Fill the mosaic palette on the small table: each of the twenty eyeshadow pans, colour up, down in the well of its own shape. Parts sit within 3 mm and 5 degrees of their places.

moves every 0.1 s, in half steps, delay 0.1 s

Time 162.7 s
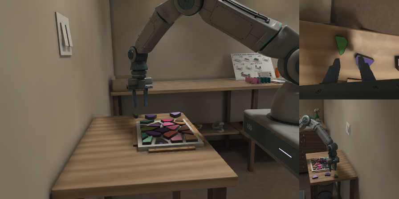C512 R487558503500600500595500533038e535457440

R475504531499486502500
R490502515
R496500505
hold
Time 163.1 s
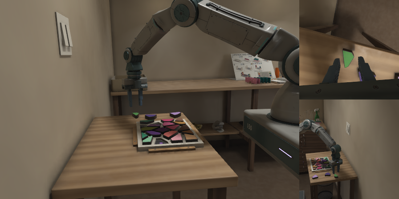C512 R482559509500600499591501541038e533465448

hold
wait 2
R500508500
R500518500
R500528500
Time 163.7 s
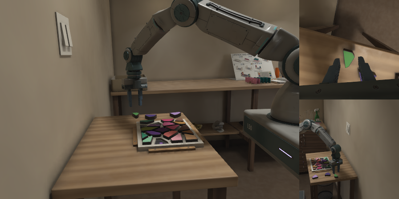C512 R482560509499600500591501541038e533465448

R500530500
R501530498
R500528500
R502522501
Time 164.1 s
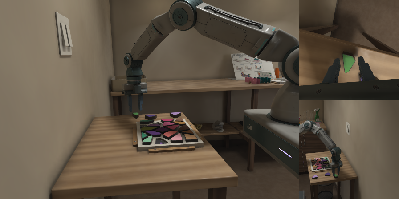C512 R482566509500600499591501541038e532468449

R502514501
R500506500
hold
hold
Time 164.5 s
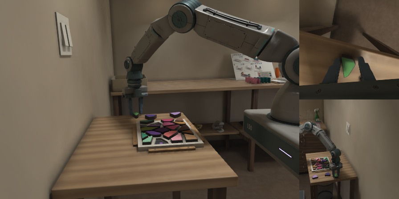C512 R482569509500600500591501541038e531470449

hold
R500498500500500500482
hold
R500500500
hold
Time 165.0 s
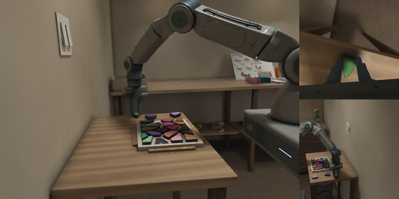C512 R482569509500600499591501541028e531470449

R500496500
R500486500
R501474498
R502462494
